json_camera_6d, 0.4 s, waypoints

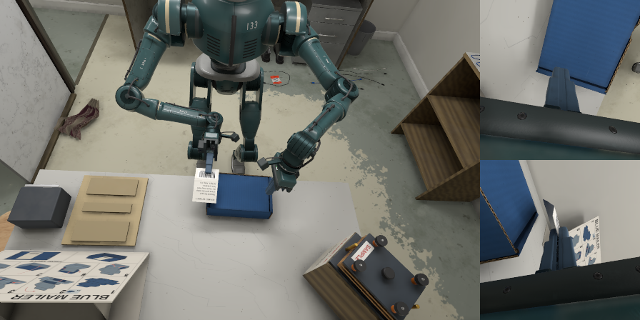R -104 37 878, -3 85 -53, 9 -52 -85, 0. L 95 97 846, -33 65 69, -5 -74 67, 0. Base. Camera 1687, 10 -52 -85
{"right": {"position": [-0.104, 0.037, 0.878], "rotation": [0.995, 0.076, 0.062, 0.092, -0.521, -0.848], "gripper": 0.000}, "left": {"position": [0.095, 0.097, 0.846], "rotation": [-0.944, -0.184, -0.273, -0.051, -0.738, 0.673], "gripper": 0.000}, "base": [0.000, 0.000, 0.000]}

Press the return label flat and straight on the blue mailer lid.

{"right": {"position": [-0.014, 0.041, 0.885], "rotation": [0.995, 0.084, 0.060, 0.095, -0.522, -0.848], "gripper": 0.000}, "left": {"position": [0.089, 0.106, 0.839], "rotation": [-0.941, -0.201, -0.272, -0.040, -0.732, 0.680], "gripper": 0.000}, "base": [0.000, 0.000, 0.000]}
